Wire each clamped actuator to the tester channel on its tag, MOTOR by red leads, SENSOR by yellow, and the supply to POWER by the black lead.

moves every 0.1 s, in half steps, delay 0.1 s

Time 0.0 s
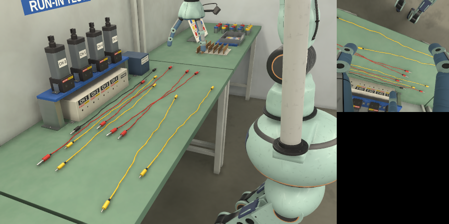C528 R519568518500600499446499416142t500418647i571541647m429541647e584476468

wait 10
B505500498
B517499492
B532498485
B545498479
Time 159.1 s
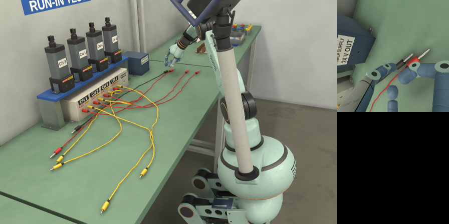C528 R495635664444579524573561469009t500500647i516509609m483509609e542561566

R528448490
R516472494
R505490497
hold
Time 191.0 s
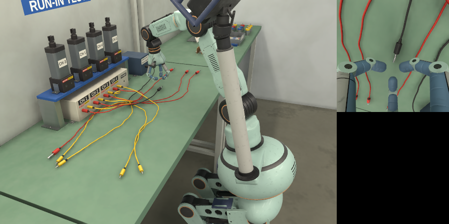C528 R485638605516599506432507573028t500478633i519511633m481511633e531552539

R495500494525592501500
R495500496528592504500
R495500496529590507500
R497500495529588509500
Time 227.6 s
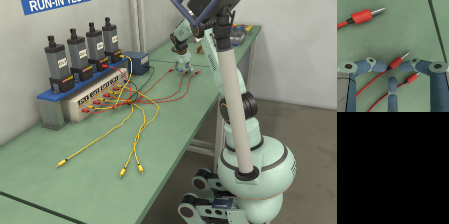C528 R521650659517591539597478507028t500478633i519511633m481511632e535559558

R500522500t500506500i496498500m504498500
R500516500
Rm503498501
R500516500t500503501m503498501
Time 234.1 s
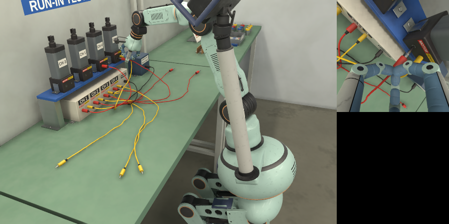C528 R442613608461588527511475596000t500494634i508504628m496508634e532550535

hold
hold
hold
R498500501
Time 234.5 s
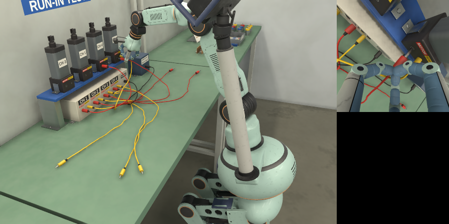C528 R441613608461588527511475596000t500494634i508504628m496508634e532550535

R493500504499500502500
R486500504501500504500
R484500506505500510500
R481500509508500515500t500513490i493497495m515485485
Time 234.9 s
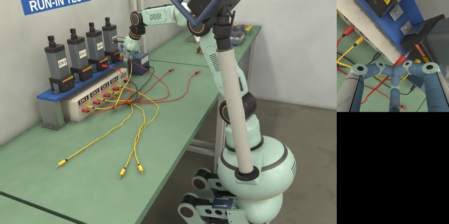C528 R440613609459587528512475596000t500494634i508504628m495508634e532551535

R481500509506500514500t500514489i491496494m517485483
R481500509505500512500t500515488i490495492m518484481
R475504513i490495493
R471502514501500504500
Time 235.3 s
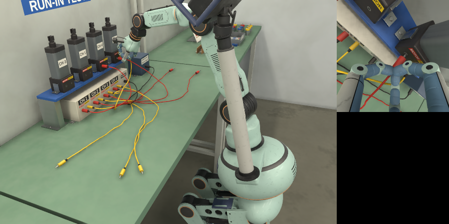C528 R437612610451581531515472595000t500494633i508504628m496508634e532550535

R478502510
hold
hold
hold
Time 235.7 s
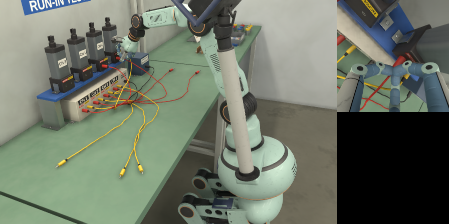C528 R435612611451581531515473595000t500494633i508503628m496508634e532551535

R494502505m519485482
R501502502t500510491i493497495m514488486
R504502501t500498496i501502500m502496493
R504500501t500488499i508506504m490502498
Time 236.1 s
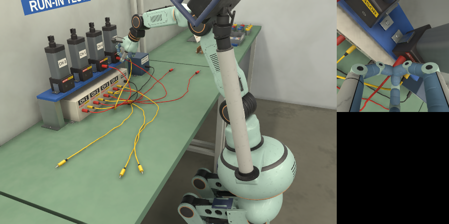C528 R435612611450581531515472595001t500493633i508503628m496509634e532550535

R511484497t500486500i509507505m487504499
R522466490t500487502i509506505m486504501
R539456481t500495501i505503502m489502501
R548456466501498498500t500497500i503502500m494500500
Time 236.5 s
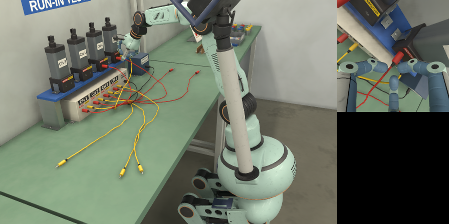C528 R440606609450581531515472595025t500479633i517510633m483511632e537548531

R522472434499484496500i502501500m498500500
R487490404498470493500t500499500
R464504391498462491500
R455510386498460491500
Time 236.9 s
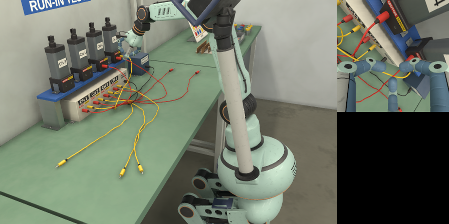C528 R440603590449583522496472596028t500478633i519511633m480511632e543545525

R460518383497462491500
R471524383498462491500
R486534387498464493500
R495542386497466495500
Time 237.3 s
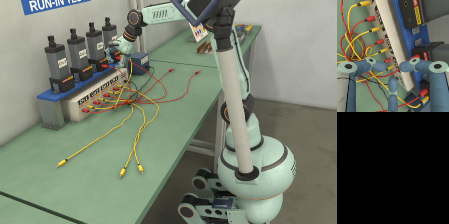C528 R434608564450586507468474591028t500478633i519511633m480511632e544544524

R488542386497466495500
R475538388499464496500
R459536385500462494500
R450530389500462494500
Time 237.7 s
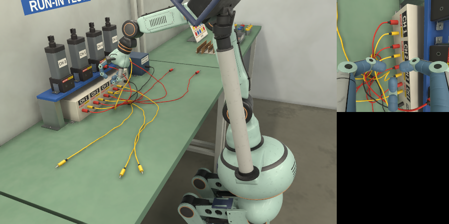C528 R429617539453588494444475579028t500478633i519511633m480511632e542545523

R449528393499462496500
R449526391499462498500
R455526386499462498500
R460526383499462498500
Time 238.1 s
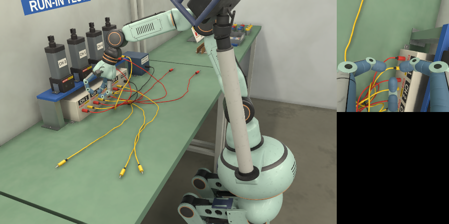C528 R418623514460590482423477560028t500478633i519511633m480511632e530549523

R466526383499462498500
R471528381501460498500
R473528381500460500500
R476526380500462500500
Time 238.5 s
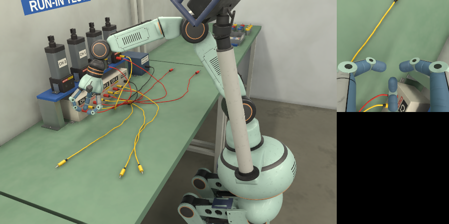C528 R412628488468591472409478535028t500478633i519511633m480511632e517555517

R480526379500462500500
R484528380500462500500
R485538391498470499500
R484548401498478499500
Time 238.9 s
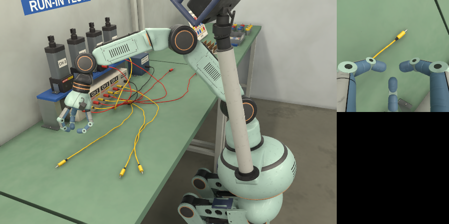C528 R409635463477591465403479510028t500478633i519511633m480511632e506564508

R485548426
R491538453
R496520480
hold
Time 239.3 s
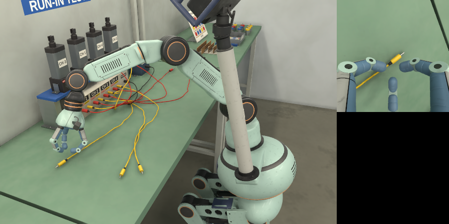C528 R406643451479591464402479506028t500478633i519511633m480511632e501570503

hold
hold
R495518496
R490536493
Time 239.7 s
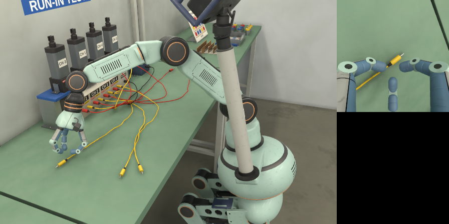C528 R406645451478591464402479506028t500478633i519511633m480511632e500570502

R490538493500502500500
R493530496
R499524498
R498520499t500506500i496498500m504498500
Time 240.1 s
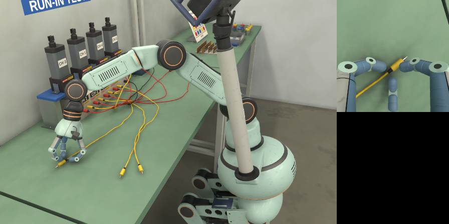C528 R404652450478591464402479507028t500478632i519511633m480511632e498573501

R500514500t500505500
R498514499i496498500
Rt500502501i496497500m503497501
Rt500502501i496498500m503497501
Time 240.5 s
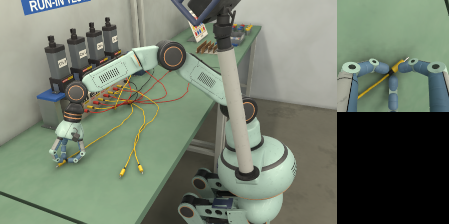C528 R404652450478591464403479507019t500484632i516509632m485509632e497573501

Rt500503501m503497501
Rt500503501i496498501m504497501
Rt500503500m504497500
Rt500504500m504497500
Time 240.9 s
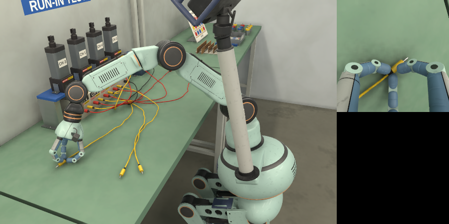C528 R404652450477590464403478507011t500488632i514508631m490506633e497573501

Rt500504501i501501502m504497500
Rt500504501m500500499
Rt500501499i499499501m503498498
R500512500t500501497i496497499m505496496
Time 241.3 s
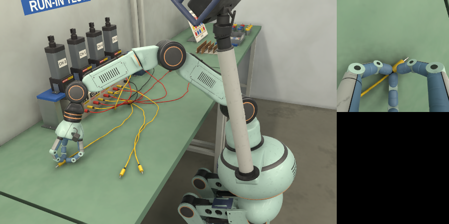C528 R404652450477590464403478507009t500490633i514509631m491506633e498573501

R500502500
R500492500t500503498i495497499
R501478498
R500466500t500502499i499500500m503498498
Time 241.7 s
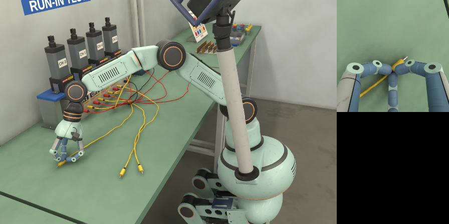C528 R404650450478591464402479507005t500490632i510506630m492506633e498573501

R500458500t500502499
R500458500m503497498
R502472501
hold
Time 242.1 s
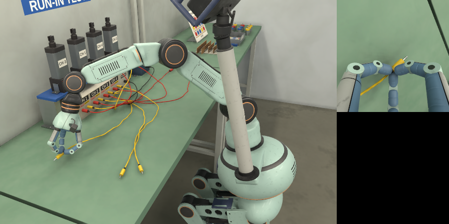C528 R404642450478591464402479507006t500490632i511506630m492506633e499571502

Ri500500501
hold
R500496500t500503498i498499500m505496496
R499474502t500506496i495497497m508494493
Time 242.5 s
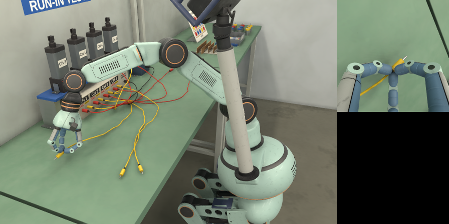C528 R405642450478591464402479507006t500490632i511506631m492506633e499571502

R502454509500504500500t500510493i491495493m513492489
R508450536503522497500
R514454563506542493500
R518458579508554494500t500509494i493496497m513490489
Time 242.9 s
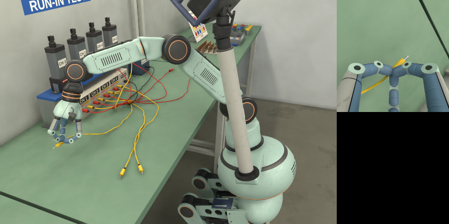C528 R406632457475592470404481522001t500491632i507504627m493507633e504566504

R520462585507558496500
R522466588507556498500t500511493i492496495m514489487
R522466586506556500500t500513491i490495492m516488484
R522464586504558501500i489494491m517487483
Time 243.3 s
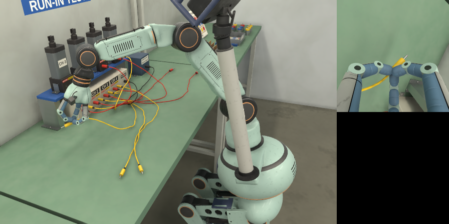C528 R410624477467593487422480559000t500492632i507503628m494507633e514557510

R524464587503558503500t500513490
R525466585502556507500
R525466585502556509500m517486483
R527464585501556511500t500513490
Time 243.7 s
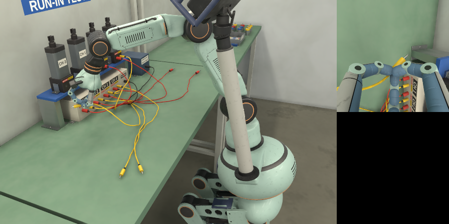C528 R416616496460592504455477586000t500492632i507503628m495507633e525551516

R527466585502556513500
R523468582501556517500i488494491
R516474580499552516500
R483492570498536512500
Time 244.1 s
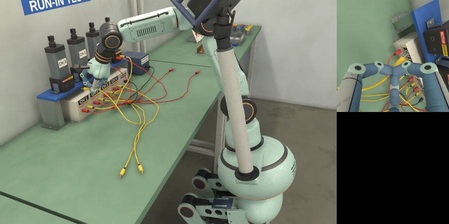C528 R420609515455587521496474596000t500492632i507502628m495507634e533547519

R451510558500520506500
R442520539501508502500t500514490
R455516524
R476508511t500512492i489495493m515487485
